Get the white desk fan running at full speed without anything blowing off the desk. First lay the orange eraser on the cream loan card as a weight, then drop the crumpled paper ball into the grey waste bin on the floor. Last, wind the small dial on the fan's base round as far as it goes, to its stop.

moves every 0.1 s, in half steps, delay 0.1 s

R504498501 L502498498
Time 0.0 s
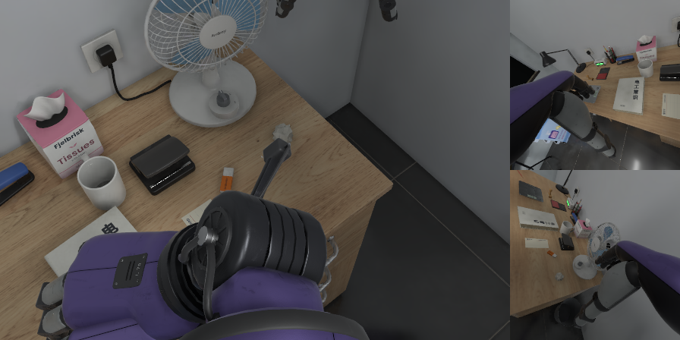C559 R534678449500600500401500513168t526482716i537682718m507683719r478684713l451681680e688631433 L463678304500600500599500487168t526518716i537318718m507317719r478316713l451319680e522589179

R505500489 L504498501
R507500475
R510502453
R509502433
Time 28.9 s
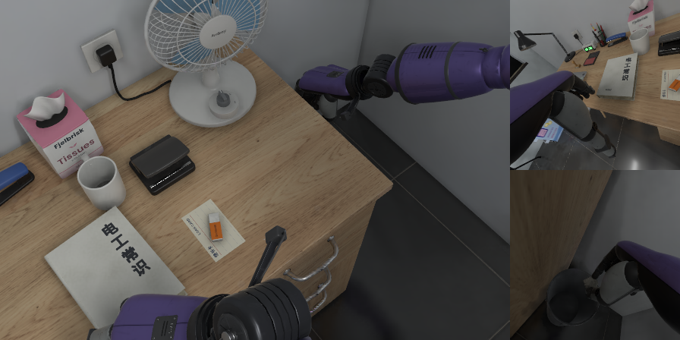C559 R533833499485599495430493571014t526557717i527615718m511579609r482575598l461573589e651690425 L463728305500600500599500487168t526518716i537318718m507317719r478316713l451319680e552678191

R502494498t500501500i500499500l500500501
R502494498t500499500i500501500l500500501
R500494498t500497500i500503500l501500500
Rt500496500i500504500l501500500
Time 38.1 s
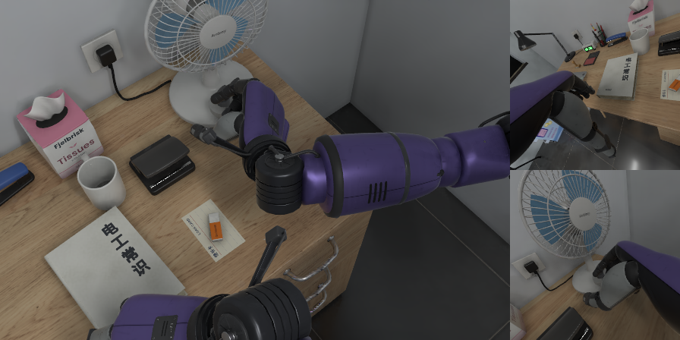C559 R470737433433561542546489588037t526538718i526626720m511576630r483570616l463569604e624702385 L463728305500600500599500487168t526518716i537318718m507317719r478316713l451319680e552678191

hold
hold
hold
hold
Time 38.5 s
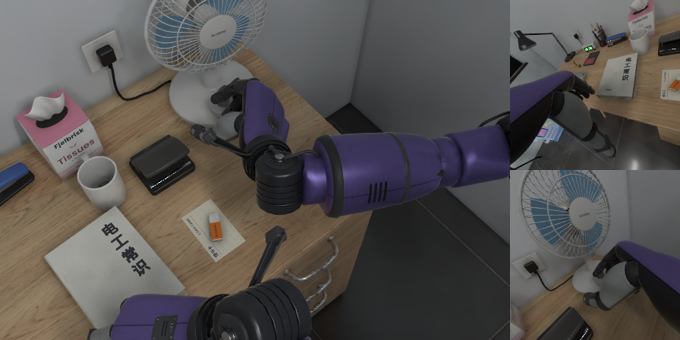C559 R470737433433561542546489588037t526538718i526626720m511576630r483570616l463569604e624702385 L463728305500600500599500487168t526518716i537318718m507317719r478316713l451319680e552678191

hold
hold
hold
R505484489e478496499
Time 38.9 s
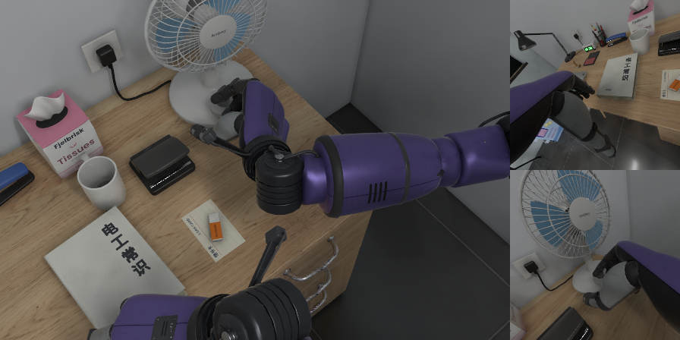C559 R470737433433561542546489588037t526538718i526626720m511576630r483570616l463569604e624702385 L463728305500600500599500487168t526518716i537318718m507317719r478316713l451319680e552678191

R515470474
R537460462
R560456455
R577456451e536510488
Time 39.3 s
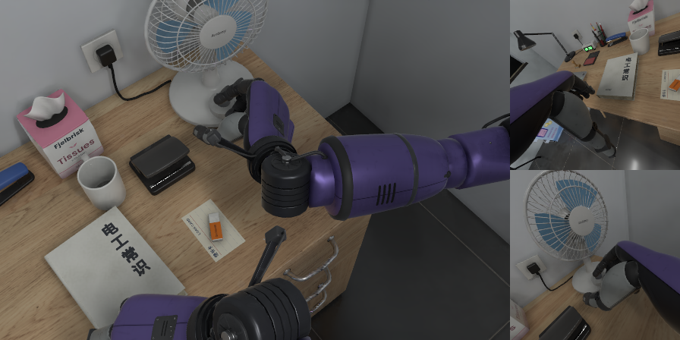C559 R473732428433562542545490588037t526538718i526626720m511576630r483570616l463569604e626703385 L463728305500600500599500487168t526518716i537318718m507317719r478316713l451319680e552678191

R581456452e539508491
R576460455e534508486
R570464460e526508485
R552474470e512504485
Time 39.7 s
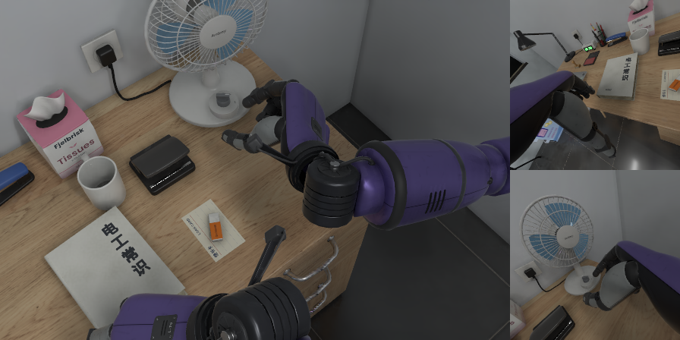C559 R490722417433562541545490589037t526538718i526626720m511576630r483570616l463569604e640706383 L463727305500600500599500487168t526518716i537318718m507317719r478316713l451319680e551678192

R535482482e500502488
R517492492e487500492
R506498497
hold
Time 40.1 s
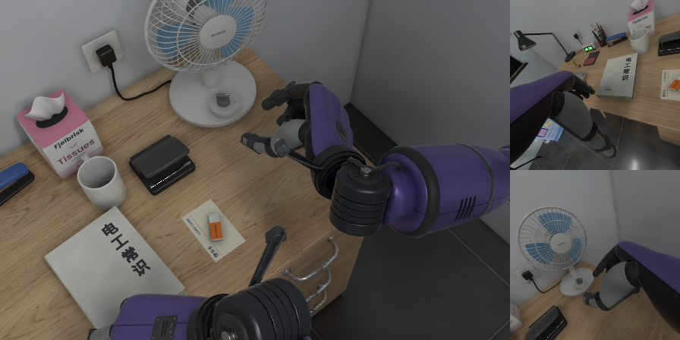C559 R499718413433561541545490589037t526538718i526626720m511576630r483570616l463569604e646707382 L463728305500600500599500487168t526518716i537318718m507317719r478316713l451319680e552678191

hold
hold
hold
hold
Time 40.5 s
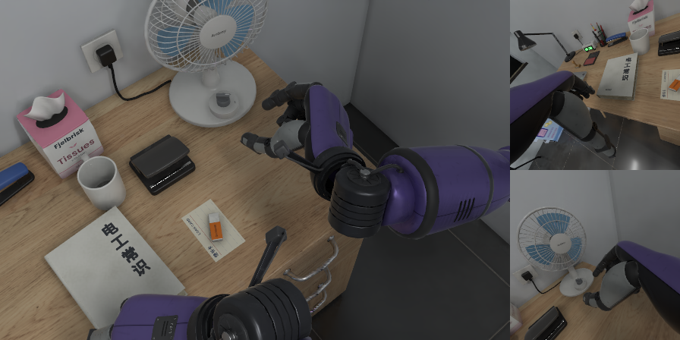C559 R499718413433561542546489588037t526538718i526626720m511576630r483570616l463569604e645707382 L463728305500600500599500487168t526518716i537318718m507317719r478316713l451319680e552678191

hold
hold
hold
hold
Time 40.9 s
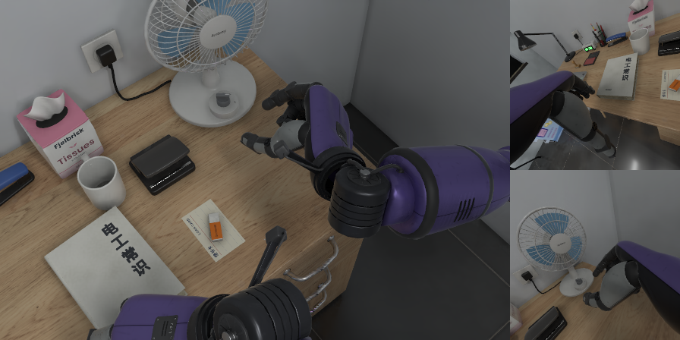C559 R499718413433561542546489588037t526538718i526626720m511576630r483570616l463569604e645707382 L463728305500600500599500487168t526518716i537318718m507317719r478316713l451319680e552678191

hold
hold
hold
hold
